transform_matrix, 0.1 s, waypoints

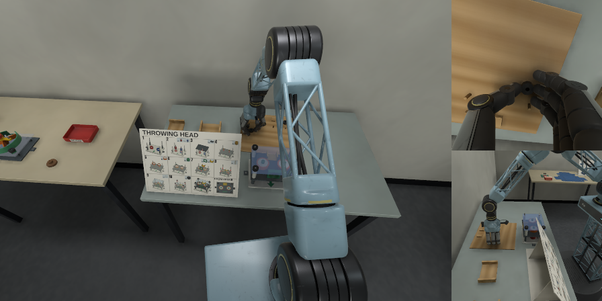R 824 -52 852, 0 0 -100, 10 100 0, 22, tips 0 -22 175, 30 20 177, 0 23 178, -30 19 177. Base. Camera 15 194 1713, 61 -8 -79, -12 -99 0
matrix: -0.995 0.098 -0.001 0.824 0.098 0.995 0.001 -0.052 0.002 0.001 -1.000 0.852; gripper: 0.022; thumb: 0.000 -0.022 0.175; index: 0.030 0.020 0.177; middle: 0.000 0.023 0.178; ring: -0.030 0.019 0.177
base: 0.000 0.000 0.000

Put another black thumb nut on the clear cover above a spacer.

matrix: -0.994 0.111 -0.003 0.824 0.111 0.994 0.002 -0.052 0.003 0.001 -1.000 0.855; gripper: 0.008; thumb: 0.000 -0.017 0.173; middle: 0.000 0.017 0.177; ring: -0.030 0.018 0.177
